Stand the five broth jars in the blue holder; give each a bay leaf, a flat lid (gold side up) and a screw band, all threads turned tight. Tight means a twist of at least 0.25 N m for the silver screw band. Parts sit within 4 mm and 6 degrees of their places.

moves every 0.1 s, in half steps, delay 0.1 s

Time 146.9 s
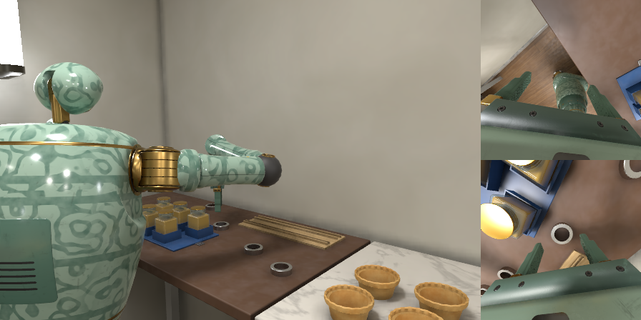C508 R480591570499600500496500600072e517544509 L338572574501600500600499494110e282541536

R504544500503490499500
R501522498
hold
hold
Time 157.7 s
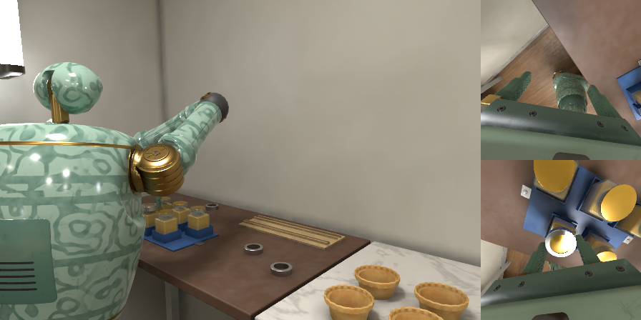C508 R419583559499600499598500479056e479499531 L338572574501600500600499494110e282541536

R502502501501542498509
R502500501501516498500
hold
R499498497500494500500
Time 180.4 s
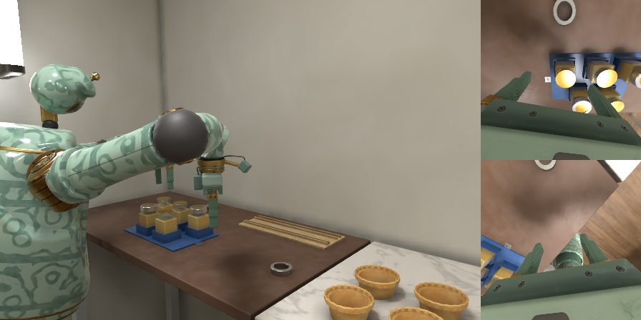C508 R481571473500600501507500400072e472511401 L430572589500600500552500415110e366541614

B503516449
B502514455
B502512463
B501510471
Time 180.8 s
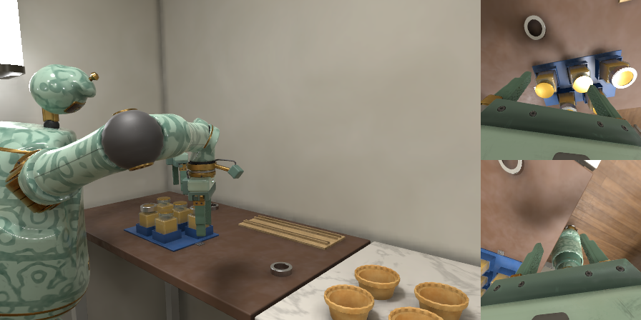C508 R477571460500600500491500400072e456511391 L444572583500600500538500407110e385541618

B501506480
B501503488
hold
hold
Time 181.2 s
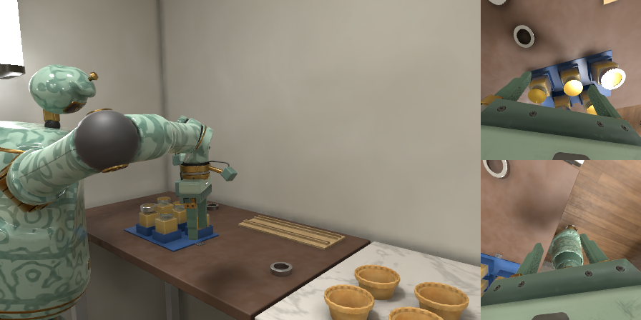C508 R474571455501600500485500401072e449511387 L450572580500600500532499405110e393541618

hold
hold
hold
L502510513500498500500
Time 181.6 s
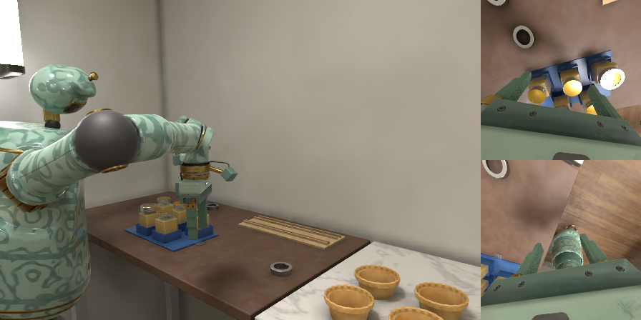C508 R474571455501600500485500401072e449511387 L450572580500600499532499405110e393541618

L502522532500496500462e483504508
L503540556500492500500
L506554574500490500500
L508564585500488500500
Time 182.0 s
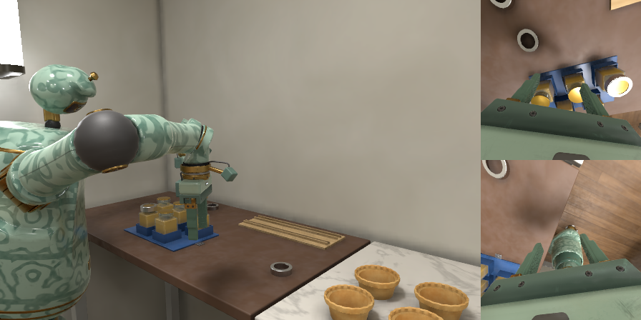C508 R474571455501600500485500401072e449511387 L450577586500600499535500406072e390543620

L509566588501488498500
L508568585503490499500
L506566577503490499500
L504554554501492498500
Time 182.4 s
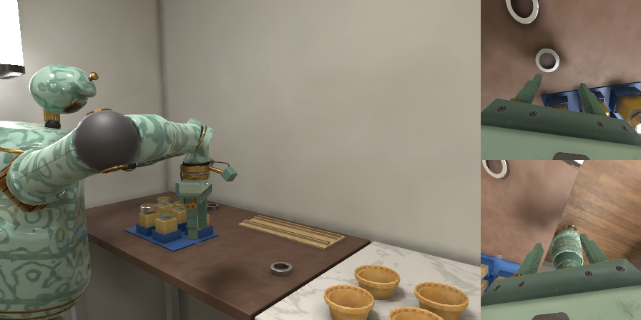C508 R474571455501600500485500401072e449511387 L452591604500600500542500409072e384551621

L502540532
L502520513501498498500
L501506503
hold
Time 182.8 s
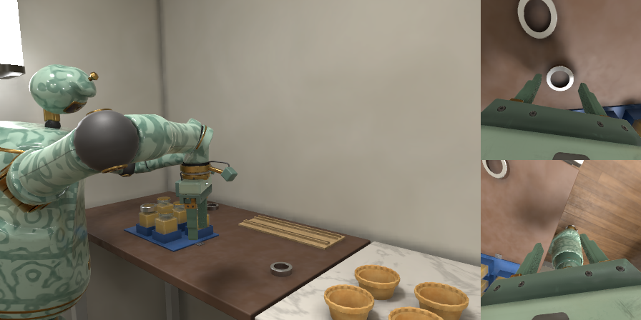C508 R474571455501600500485500401072e449511387 L453600613500600500546500411072e382556621

hold
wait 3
L498496499
hold
hold
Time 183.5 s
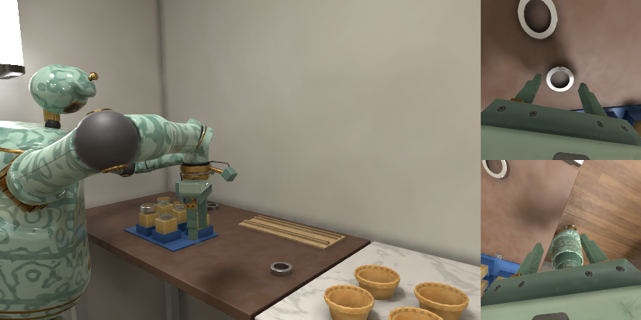C508 R474571455500600500485500401072e449511387 L453600612500600500546500411072e382556621

hold
L500514500e500514496
L497526501e499520494
L497532501
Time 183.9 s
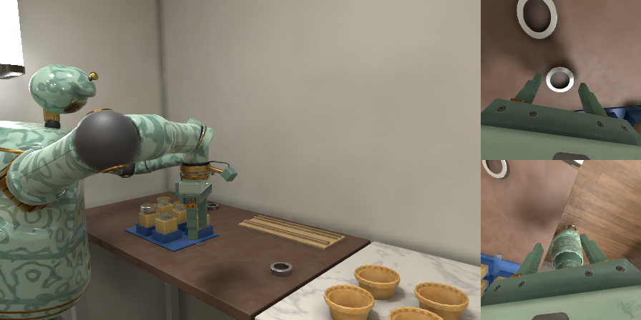C508 R474571455501600500485500401072e449511387 L453602612500600500546500411072e382557620

L497528501500500500500
L498518499
hold
hold
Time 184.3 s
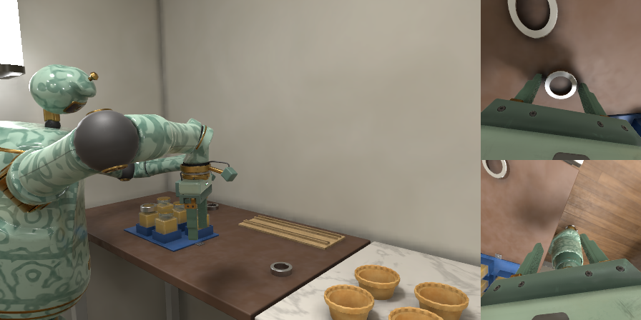C508 R474571455500600500485500401072e449511387 L453607613500600500546500411072e381560620

L500498500500500500460
L499498502500500500460
L500500500500500500460
L498500499500500500490
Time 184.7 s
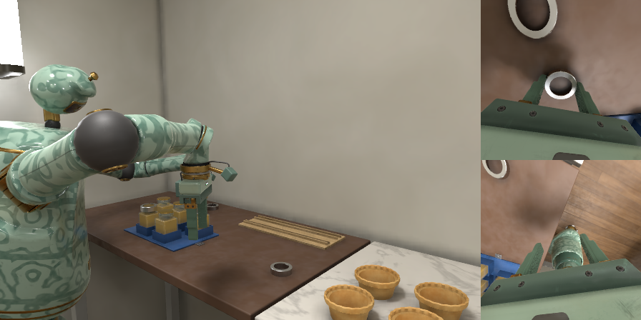C508 R474571455500600500485500401072e449511387 L453607613500600500546500411056e381560619

L498500499500500500490
L498500499500500500490
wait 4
L500484500
L498464496500498500500
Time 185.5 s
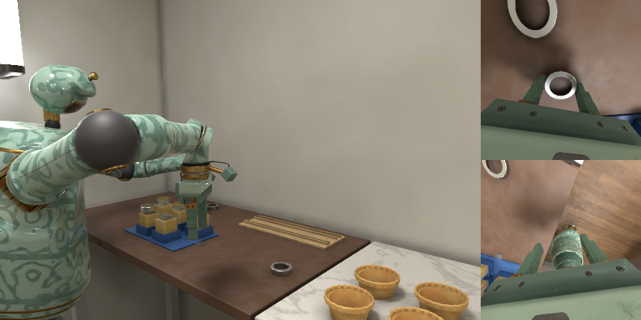C508 R474571455500600500485500401072e449511387 L453607613500600500546500411056e381560620

L496436483500492500500
L492418467500488500500
L489416446500480500500
L486424428499474502500
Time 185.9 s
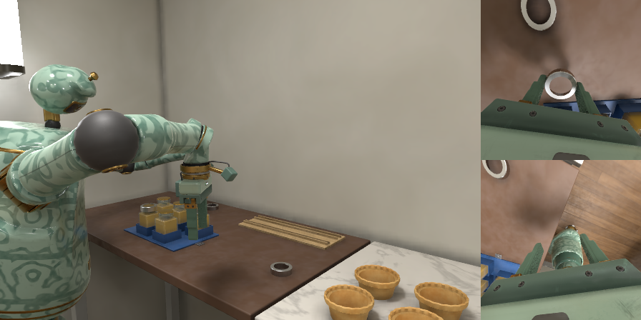C508 R474571455500600500485500401072e449511387 L452593608501600500552500414056e382554621

L485438415499468502500
L484450408499464502500
L483458402499464502500
L483464402499464502500e533466488
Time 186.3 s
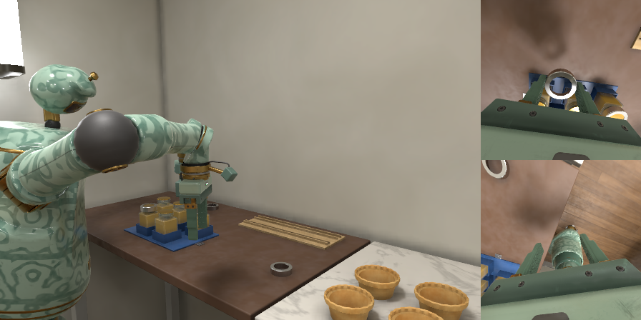C508 R474571455500600500485500401072e450511387 L449581590500600500571500429056e385543622

L484476405500464500500e536474484
L484490412498466499500e533480485
L489506439497478501500e525494487
L493518465497488501500
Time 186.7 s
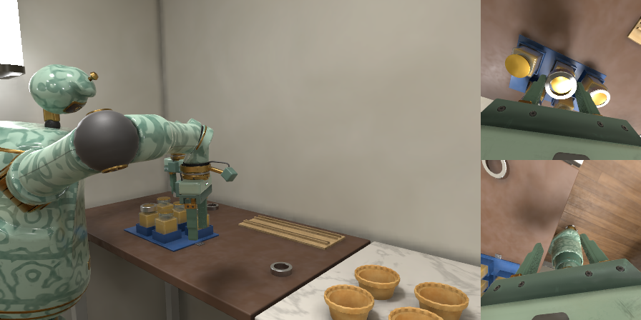C508 R474571455500600500485500401072e450511387 L445577571500600501586500449056e393537619

L497516486
L498508496500498500500
hold
hold
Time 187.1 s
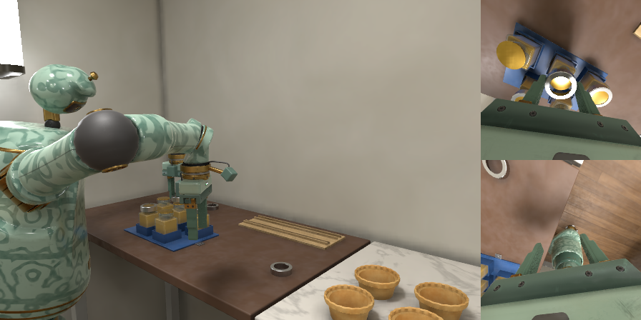C508 R474571455500600500485500401072e449511387 L445580568500600500588500452056e394538618

L500504500
L501510498
L501514498
L500514500
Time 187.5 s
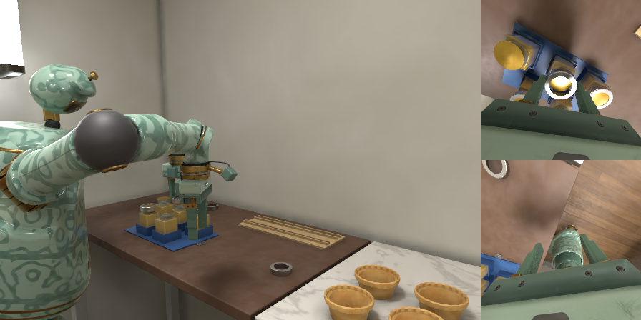C508 R474571455500600500485500401072e449511387 L445581568500600500588500452056e394539618

L500510500
hold
hold
hold
L497498501500502500510
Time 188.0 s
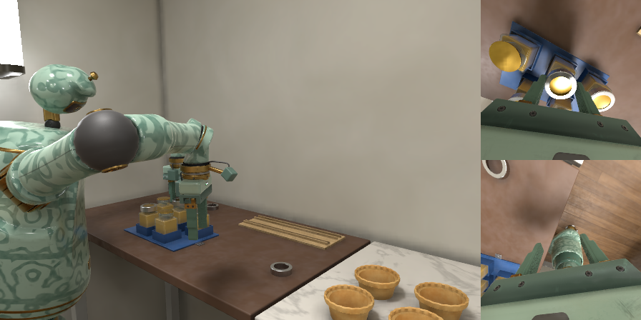C508 R474571455500600500485500401072e449511387 L445583568500600500588500452056e394540617

L497498501500502500506
hold
hold
L500500500500500500460
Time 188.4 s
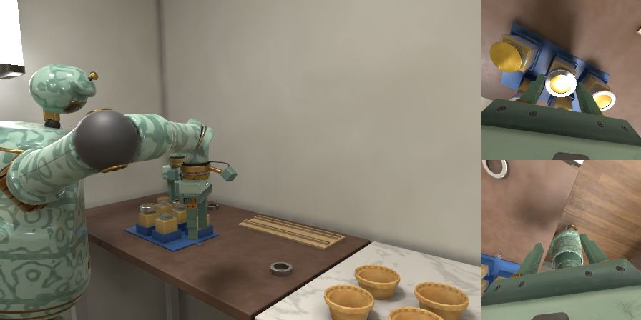C508 R474571455500600500485500401072e449511387 L445583568500600500587500451062e394540618

L500500500500500500460
L500500500501498498490
L500500500501498498490
L500500500500500500490
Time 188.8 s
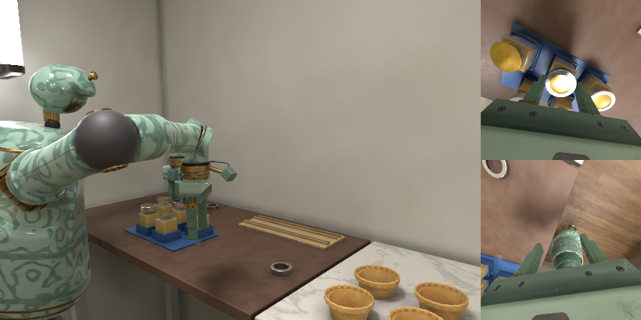C508 R474571455501600500485500401072e449511387 L445583568500600500588500452056e394540618

L500502500
L498502499500516500500
L498502499500544500500
L498502499500574500500e502526497
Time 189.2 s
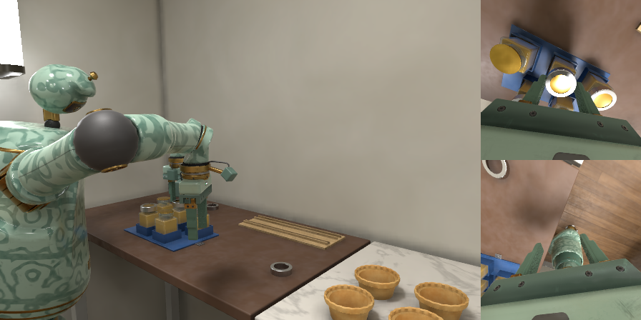C508 R474571455501600500485500401072e449511387 L445583568500600500583500445056e394540618

L500502500500594500500
L501504498500606500500
L501504498500608500500e505536492
L501504498500608500500
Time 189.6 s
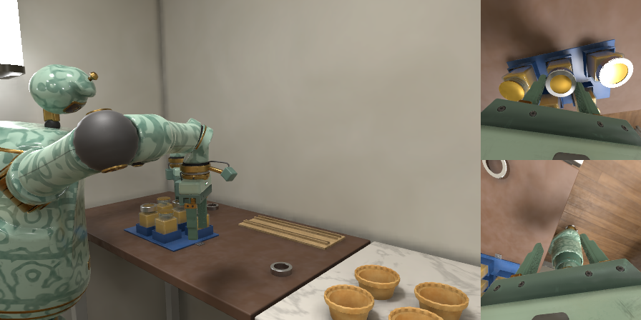C508 R474571455501600500485500401072e449511387 L445583568500600500529500404056e395545617

L501504498500610500500e502516497
L500504500500610500500
L500504500500610500500e498506499
L501504498500608500500e501500498
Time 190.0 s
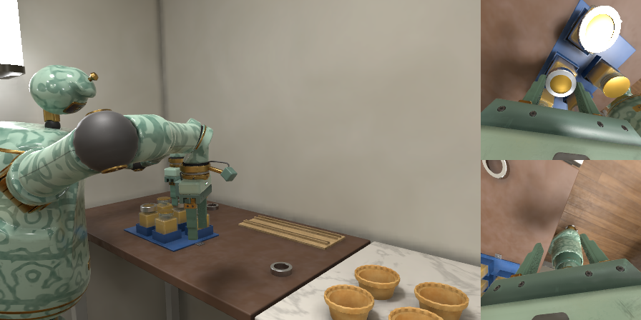C508 R474571455501600500485500401072e449511387 L445583568500600500451500413056e396550616

L501504498500608500500e500502500
L501504498500610500500e500502500
L500504500500610500500e498504499
L500504500500608500500e498506499
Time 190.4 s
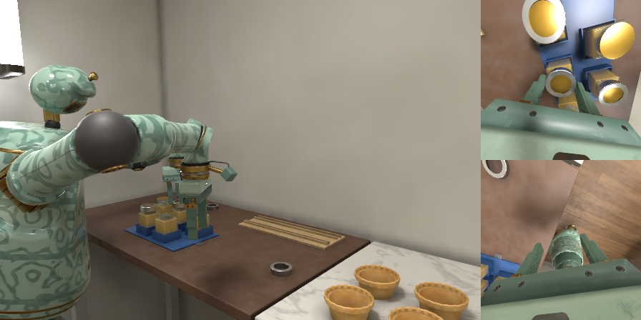C508 R474571455501600500485500401072e449511387 L445583568499600500403500474056e396549616

L500504500500610500500e500506500
L501504498500610500500e500506500
L501504498501610498500e501502498
L500504500501610498500e498504499
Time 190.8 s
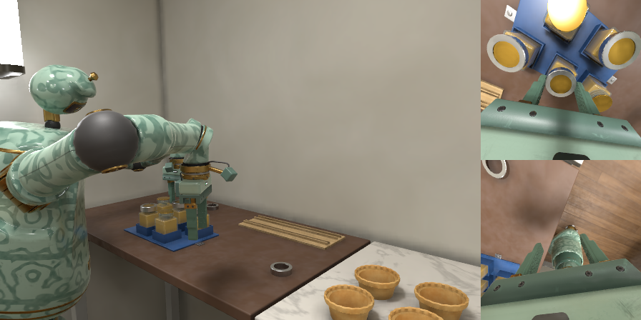C508 R474571455501600500485500401072e450511387 L445583568499600500414499551056e396550615

L500504500498610499500e497506501
L500504500500610500500e498504499
L501504498500610500500e500500500
L501504498500610500500e500502500
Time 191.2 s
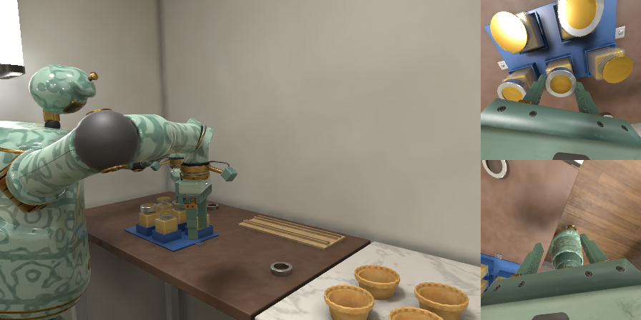C508 R474571455501600500485500401072e449511387 L445584568500600500477500597056e395550616

L500504500500610500500e500506500
L500504500500610500500e498508499
L500504500500610500500e498506499
L500504500500602500500e500500500
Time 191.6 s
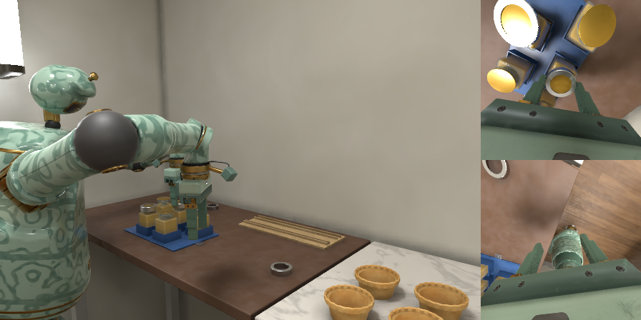C508 R474571455501600500485500401072e449511387 L445584568500600500554500584056e395550616

L501502498500588500500
L501502498500562500510
L500502500500530500500
hold
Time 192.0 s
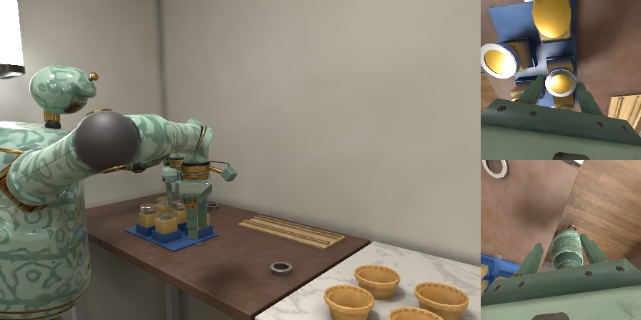C508 R474571455501600500485500401072e449511387 L445584568500600500590500544066e396551615

L498500499
L498500499501484498500
L498500499500454500500
L500498500500428500500
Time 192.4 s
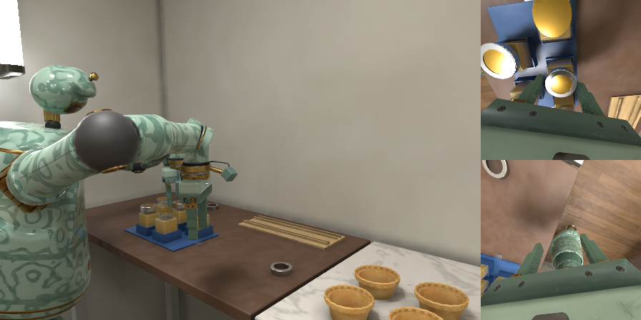C508 R474571455501600500485500401072e449511387 L445584568500600501587500550066e396551615

L500498500500410500500
L500498500500402500500
L500498500501400498500
L498498499501398498500
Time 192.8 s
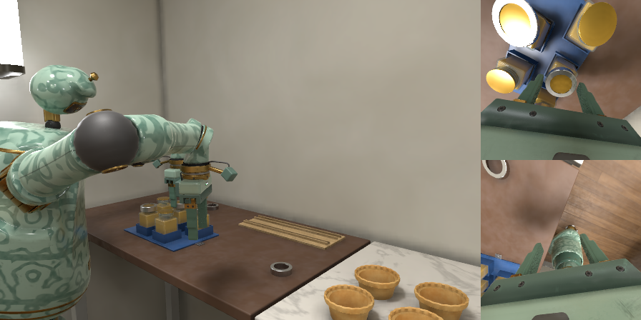C508 R474571455500600500485500401072e449511387 L445584568499600500538500593066e395545617

L497498501498398499500
L497498501498406499500
L500498500500416500500
L500498500500440500500
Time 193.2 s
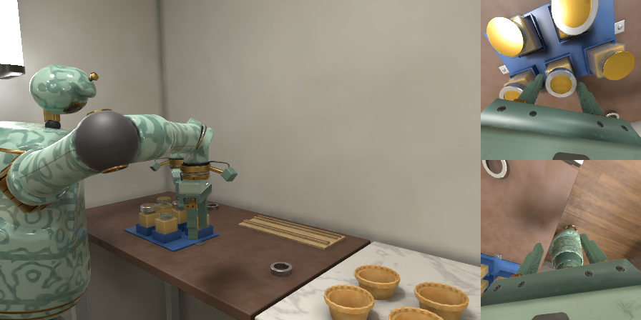C508 R474571455500600500485500401072e449511387 L445584568500600500467500595066e394539618

L498498499500472500500
hold
hold
L500500500500502500460
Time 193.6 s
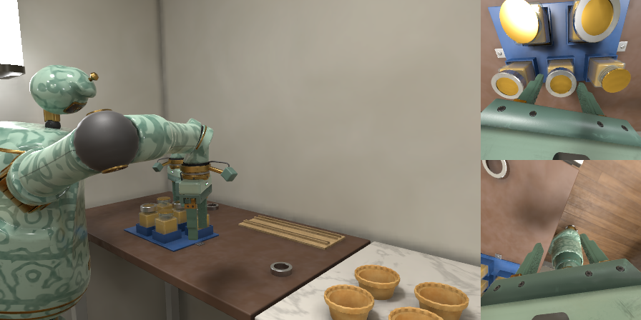C508 R474571455500600500485500401072e450511387 L445584568500600500449500586066e394537618

L500500500500502500460
L500498500500500500460
L500498500500500500490
L498498499500518500490
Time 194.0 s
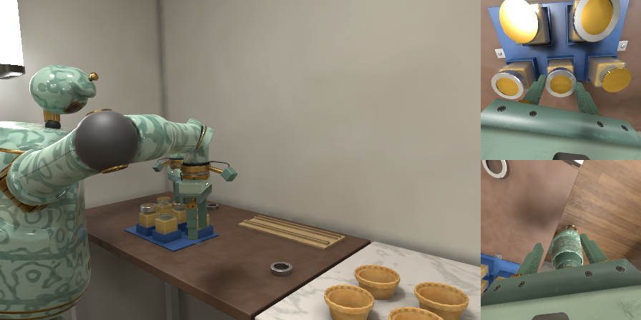C508 R474571455500600500485500401072e449511387 L445584568500600500450500586056e394537618

L498500499500552500490
L498500499500582500500
L501500498500600500500
L501500498500610500500
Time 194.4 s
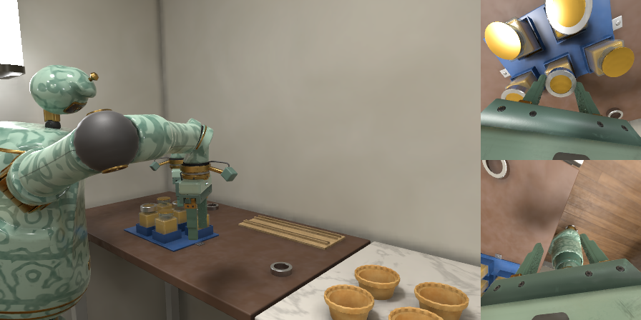C508 R474571455501600500485500401072e449511387 L445584568500600500490500600056e394539618

L501500498500612500500
L500500500498606499500
L500500500498596499500e499536494
L500500500500570500500
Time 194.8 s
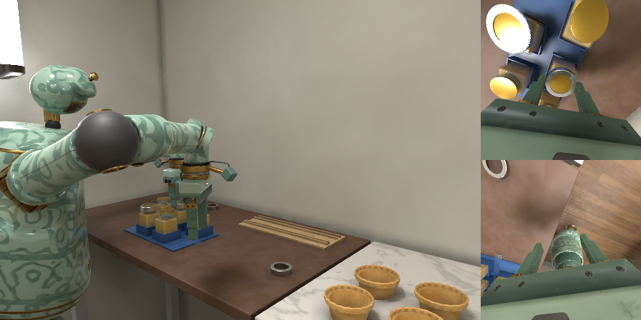C508 R474571455500600500485500401072e449511387 L445584568500600500563500577057e395545617

L500500500502536501460
L500500500500512500490
L499500502501502498490
L499500502501500498490
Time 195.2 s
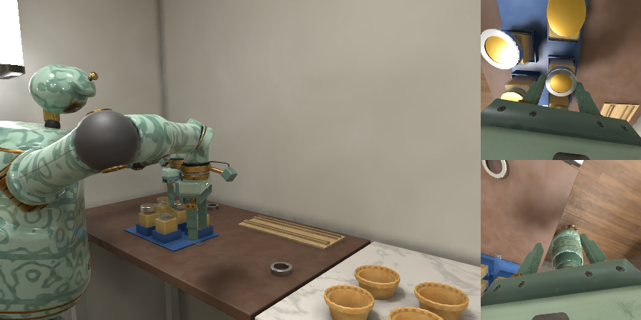C508 R474571455500600500485500401072e449511387 L445584568500600500580500560057e395549616

hold
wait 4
L499500502500524500500
L499500502500544500500
L500500500500534500500
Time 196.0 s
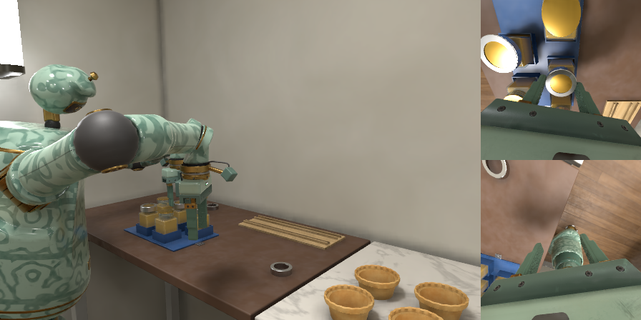C508 R474571455501600500485500401072e449511387 L445584568500600500586500551056e395549616

hold
hold
hold
L500500500501504498516
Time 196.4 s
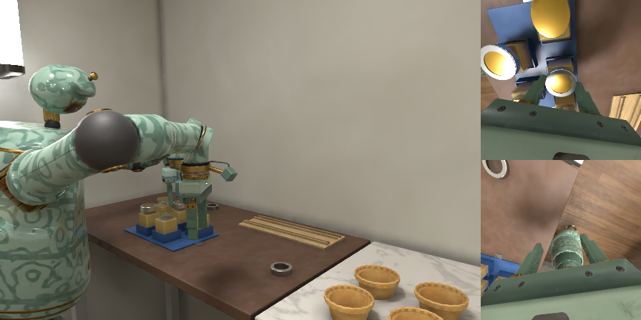C508 R474571455501600500485500401072e450511387 L445584568500600500590500544056e395550615

hold
L500500500500502500500
hold
L499490502500498500500
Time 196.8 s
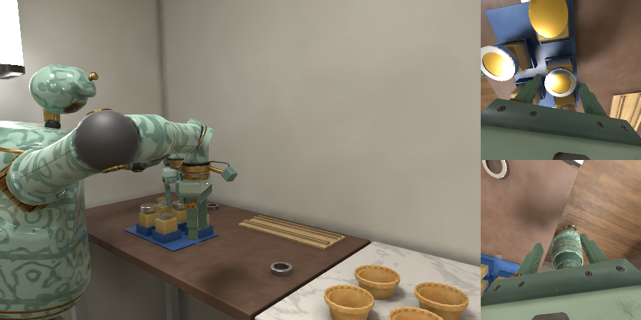C508 R474571455500600500485500401072e449511387 L445584568500600500590500543072e395551615

L500476504500494500500
L504464519500474500500
L515460544500442500500
L521470565500418500500
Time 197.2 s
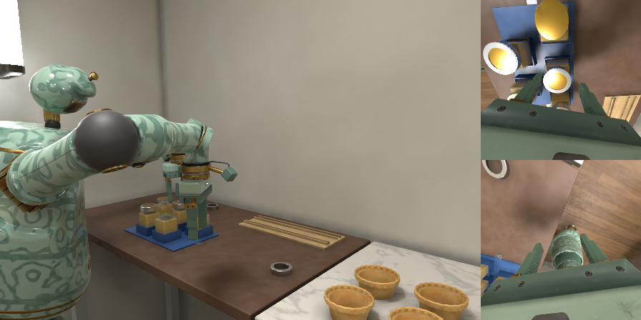C508 R474571455500600500485500401072e449511387 L446579571500600500584500555072e395546616

L523490576500406500500
L524508579500402500500
L525518577501400498500
L525522577501400498500
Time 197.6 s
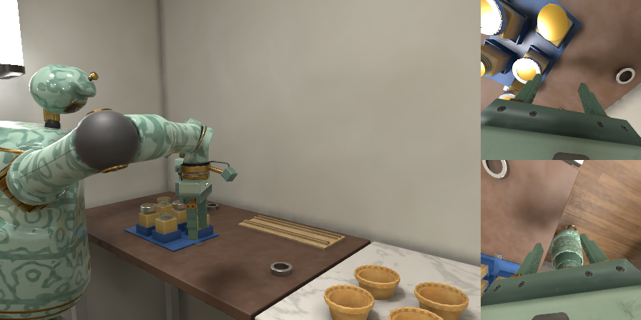C508 R474571455500600500485500401072e449511387 L452578587499600500528500596072e390540620

L525522577501400498500
L524524579500400500500
L526524580500400500500
L524524579503400499500
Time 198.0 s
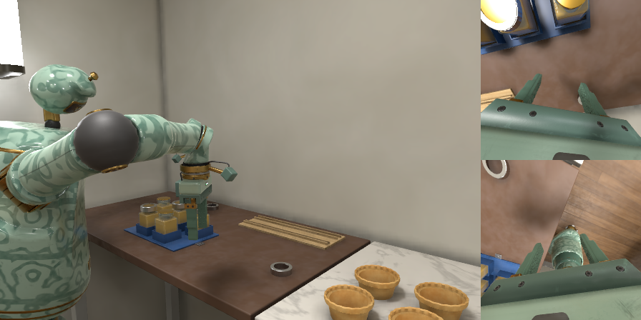C508 R474571455501600500485500401072e449511387 L457583604499600499455500589072e388539621

L525524577503400499500
L525526577501400498500
L525530577501402498500
L526536575501404498500
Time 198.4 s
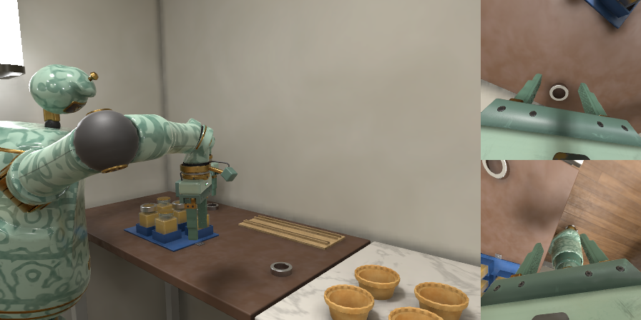C508 R474571455501600500485500401072e449511387 L463589621500600500406500535072e390539620

L525546574502404501500
L519548557502424501500
L512544533501454498500
L506528513501482498500
